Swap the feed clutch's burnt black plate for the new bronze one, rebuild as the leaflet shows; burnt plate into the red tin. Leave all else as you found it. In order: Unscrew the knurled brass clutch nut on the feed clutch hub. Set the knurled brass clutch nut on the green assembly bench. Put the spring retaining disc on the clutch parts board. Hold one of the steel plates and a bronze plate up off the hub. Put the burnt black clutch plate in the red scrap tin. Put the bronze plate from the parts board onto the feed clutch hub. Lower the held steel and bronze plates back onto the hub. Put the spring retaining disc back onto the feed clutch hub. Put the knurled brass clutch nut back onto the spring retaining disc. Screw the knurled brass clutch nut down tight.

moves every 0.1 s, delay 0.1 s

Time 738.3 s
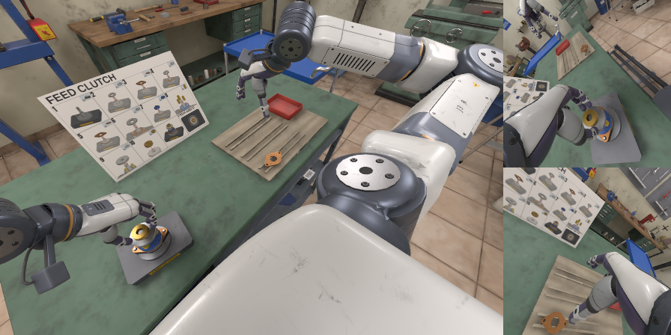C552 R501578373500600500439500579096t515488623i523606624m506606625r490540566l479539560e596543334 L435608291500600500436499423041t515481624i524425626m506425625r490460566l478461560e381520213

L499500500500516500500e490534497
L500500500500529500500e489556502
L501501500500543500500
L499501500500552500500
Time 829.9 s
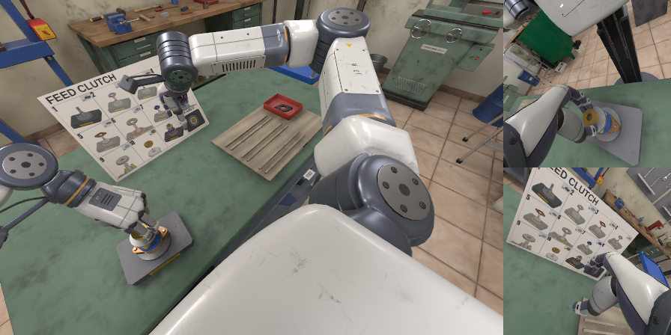C552 R445588370500600500439500579069t515505624i524589626m506589625r490540566l478539560e544536361 L435607291500600500400500505031t514478625i524431626m507431625r490457555l478458550e379550223

L500501500500449501500t501504500i500494500m500494500e489483462
L500500499500450500500t501504499i500494499r500501502l500501501e493475467
L500499499501455500500r500502506l500501504e498464475
L500499500501459501500t500501500i500499500r500502504l501502507
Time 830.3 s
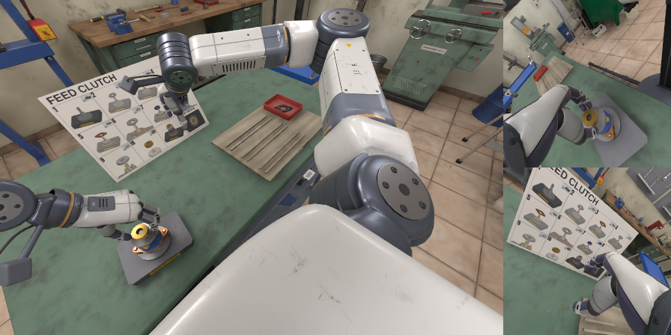C552 R445588370500600500438500579069t515505624i524589626m506589625r490540566l478539560e544536362 L435608292500600499415499447041t515481624i524425625m507425625r490458557l478458551e376544213

L500500500500465500500r500502506
L500500500500468500500t500499500r500501505l500500502
L500500499500470500500l500500502e501494498
L501500499500467500500r500500502e494523496
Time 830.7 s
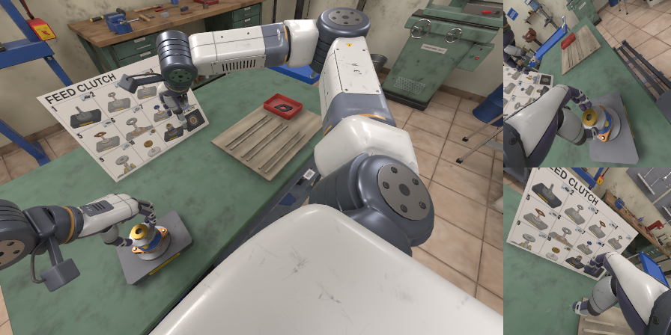C552 R445588370500600500439500579069t515505624i524589626m506589625r490540566l478539560e544536361 L435607291499600499450499414041t515482624i524425626m507425625r490460564l478460557e378529209

L500501500500461500500r500500501e492541501
L499500501501456500500r500500501
L499499502501449501500l500501501
L500499502501445501500
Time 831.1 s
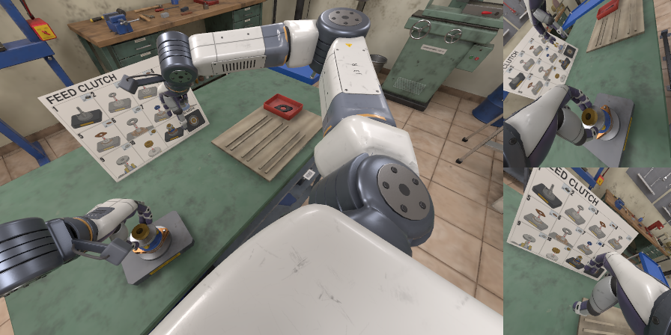C552 R445588370500600500439500579069t515505624i524589626m506589625r490540566l478539560e544536361 L436608291500600499503499400041t515481624i524425626m507425625r490460566l478460559e376540210

L501499501501443501500l501501501e518508555
L500500501500442501500
L500500500499442501500e529497559
L500500500499441501500e533480555
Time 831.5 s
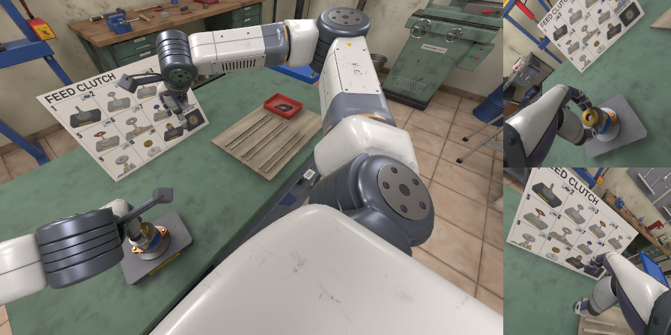C552 R445587370500600500439500579069t515505624i524589626m506589625r490540566l478539560e543536361 L435607292501600501574500433041t515481624i524425626m507425625r490460566l479461560e382544229

L500500500499441501500e539462549
L500500500499443501500t500496500i500506500m500505500e538461539
L500499499499450501500t500495500e533468528
L500499499498459500500i500506500m500505500e525478519
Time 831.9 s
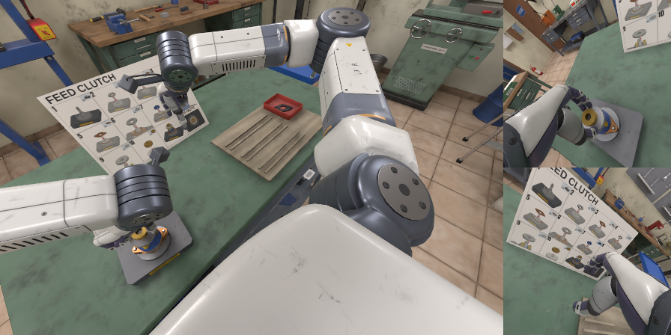C552 R445588370500600500439500579069t515505624i524589626m506589625r490540566l478539560e543536361 L435607292500600501600500506036t515479624i524428626m507428626r490460566l479461560e395534248

L500500500499476500500t500496500i500506500m500501500
L500500500t500496500i500501499
Lt501496499i499504499m499504499
Lt501490498i499506499m499507498r500500497l500500498
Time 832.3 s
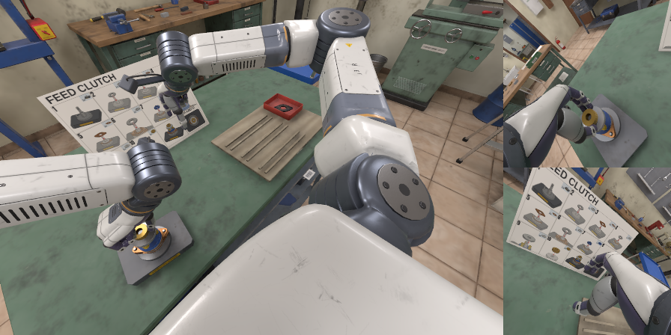C552 R445588370500600500439500579069t515505624i524589626m506589625r490540566l478539560e544536361 L435607292499600500594500535032t515477625i524431626m507429626r490460566l479461560e402528253

Lt502486496i499509498m499509497l501500497
L500500499499506500500r500500497
L500500499499518500500t501485496i498510497m500509497r500500497l501500497e498492495
L500500500500533500500r500500497
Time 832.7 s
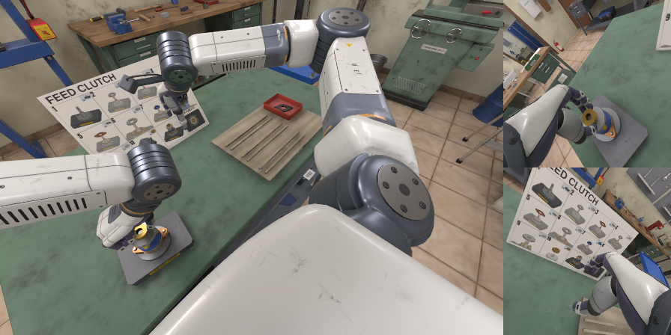C552 R445588370500600500439500579069t515505624i524589626m506589625r490540566l478539560e544536361 L435607291499600499596501529029t516476624i524432625m506431625r490460563l479461557e402528253

L500500500500547499500t500484496r500500497l500500498
L500500500500555499500i499509498m500507498r500500497l500500498e482485472
L500500500500557500500t500483496m500508498l500500498
L500500500500557500500i499510498r500499498l500499498e475489458
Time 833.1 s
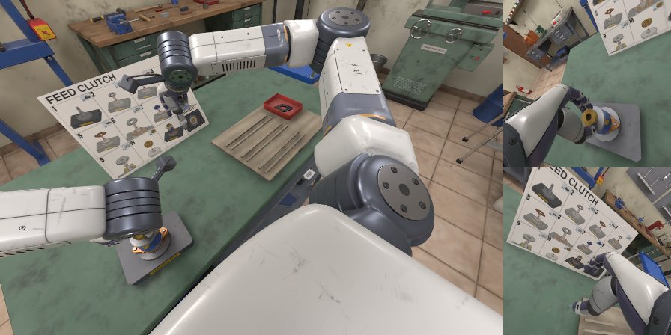C552 R445588370500600500439500579069t515505624i524589626m506589625r490540566l478539560e544536361 L435607292500600499593500464029t516476624i524433625m506432625r490460559l479461554e397523246

L500500500500557500500r500499498
L500500500500558499500l500499499e474495447
L500500499500558499500
L500500499500556499500r499499499l500499499e487490456
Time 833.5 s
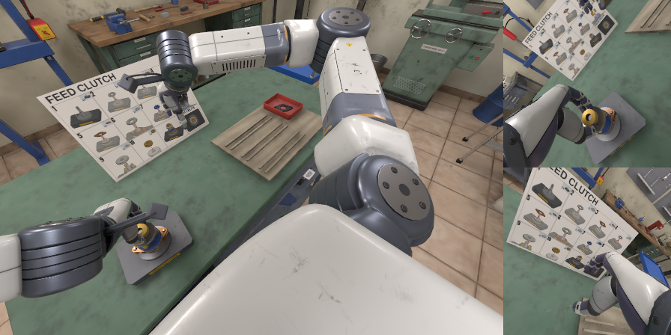C552 R445588370500600500439500579069t515505624i524589626m506589625r490540566l478539560e544536361 L436607292499600499528499404028t515476624i524433626m506432625r491459557l479460552e385519222

L500501499500552499500
L501501499500547499500e516464493
L500500500500532499500t500483496m500508497r500498499l500499499
L500500501500517499500
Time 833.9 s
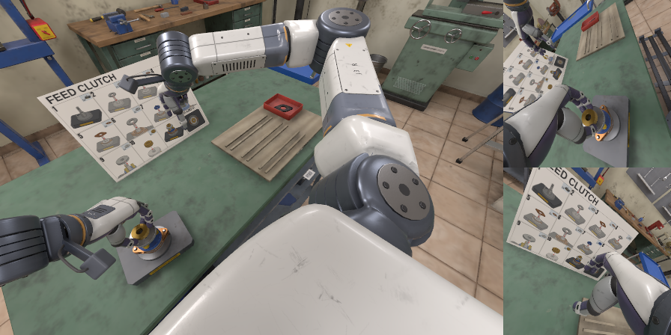C552 R445588370500600500439500579069t515505624i524589626m506589625r490540566l478539560e544536361 L436607291499600500469499405028t515476624i524433626m506431626r490459557l478459551e386512216

L500500501500509499500
L500500500500507499500t500488497i499506498m501505498
L500500500500506500500t500485497i499507498m501506498
L499499502501506501500
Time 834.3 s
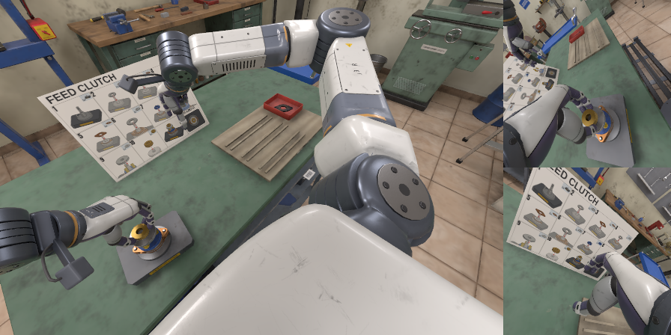C552 R445588370500600500439500579069t515505624i524589626m506589625r490540566l478539560e544536361 L436607291500600500456500410029t514476624i524433626m506432625r490457556l478458551e395501221

L499499503501507500500t500487497i499506498m500506498e519486512
L500499501500507500500t500486497i499507498e511493508
L500500500499507500500t500483496e504498504
L500500501499507500500t500485497e499501501
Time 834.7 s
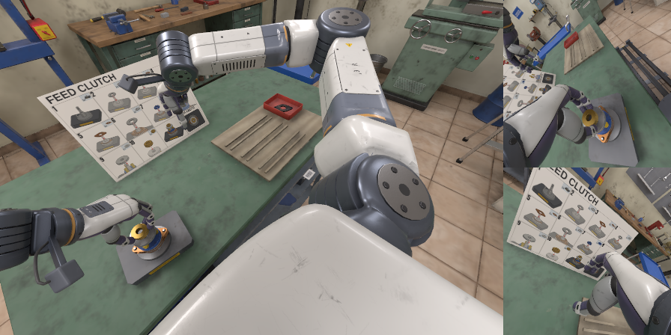C552 R445588370500600500439500579069t515505624i524589626m506589625r490540566l478539560e543536361 L435607292500600500447500415029t515477624i524433625m507432625r490457556l478458551e402495225

L499500501500507500500t500487497i499506499m500505499
L499500500500507500500t500485496m500505498
L499500500500507500500t500483496i498508498m500506498
L500500501500507500500t500485497i498508498e499502501
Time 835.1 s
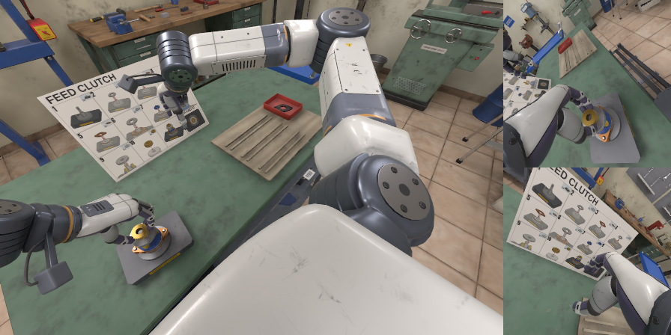C552 R445588370500600500439500579069t515505624i524589626m506589625r490540566l478539560e543536361 L435607291500600500439500421029t515476624i525433626m507431625r490457556l478458551e402496226

L500500501500508500500t499488497i498507498m500506498
L500500501500509500500t500486496i499507498
L500500501500523500500t500483496i499508498m500507498e495509506
L501500501500542500500t500484496m500506498e485522508
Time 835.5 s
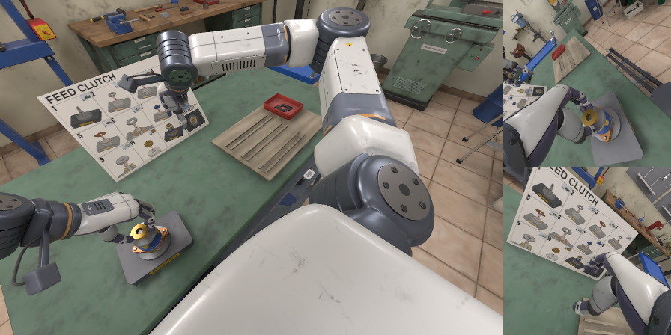C552 R445588370500600500439500579069t515505625i524589626m506589625r490540566l478539560e543536361 L435607292500600500425500434029t515477624i524433625m507432625r490457556l478458551e401497227

L501500501500555499500t500483496e477537511
L500500501499557500500t500481495i499508498m500506498e475547514
L500500501499550500500e478548514
L500500501500538500500t500484496i499507498m500505498e487539514
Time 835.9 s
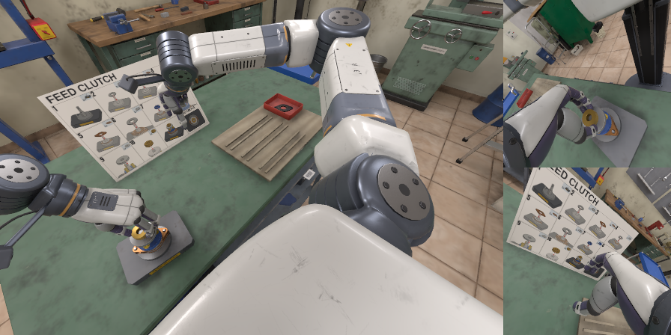C552 R445588370500600500439500579069t515505624i524589626m506589625r490540566l478539560e544536361 L436607291500600500400500495029t515477624i524434625m507432625r490457556l478458551e394509230

L500500501500513500500t500494499i499503499m500502499
L500500501500488500500t500501500i499500500m500499500
L500500501500465500500t499503500i500498500m500498500
L500500501501450500500t500505500i500496500m500496500
